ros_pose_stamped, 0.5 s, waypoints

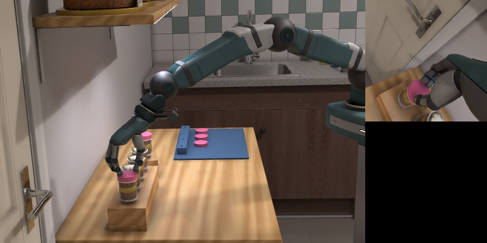R 825 -35 160, 1 0 -100, 100 -7 1, 28, tips 15 26 124, 21 68 126, 4 69 126. Base. Camera 1238 1236 643, -40 -88 -26, -91 42 -3
pose: {position: {x: 0.8246, y: -0.0350, z: 0.1600}, orientation: {x: 0.731, y: 0.682, z: 0.004, w: 0.002}}
gripper: {position: 0.0278}
thumb: {thumb_x: 0.0149, thumb_y: 0.0257, thumb_z: 0.1242}
index: {index_x: 0.0212, index_y: 0.0683, index_z: 0.1256}
middle: {middle_x: 0.0041, middle_y: 0.0686, middle_z: 0.1256}
base: {forward: 0.0000, left: 0.0000, turn_left: 0.000}

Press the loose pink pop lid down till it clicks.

pose: {position: {x: 0.8140, y: -0.0446, z: 0.1717}, orientation: {x: 0.734, y: 0.679, z: -0.002, w: -0.001}}
gripper: {position: 0.0600}
thumb: {thumb_x: 0.0159, thumb_y: 0.0066, thumb_z: 0.1242}
index: {index_x: 0.0213, index_y: 0.0855, index_z: 0.1255}
middle: {middle_x: 0.0041, middle_y: 0.0864, middle_z: 0.1244}
